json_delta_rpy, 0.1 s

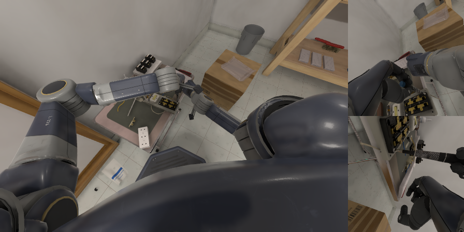R 490 -269 522, 52 -62 -59, 77 64 0, 13, tips 18 27 106, 18 67 108, 7 44 74, -10 40 66, -21 39 59. L 438 -155 606, 6 0 -100, -82 58 -5, 5, tips 14 -37 124, 24 -54 125, 6 -59 125, -10 -43 56, -22 -42 51. Camera 91 -20 1083, 42 -13 -90, -31 -95 0

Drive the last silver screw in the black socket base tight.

{"left": {"position": {"x": 0.7, "y": -0.2, "z": 0.4}, "rotation": {"roll": 0.1, "pitch": -0.1, "yaw": 10.3}, "grip": 0.00}}
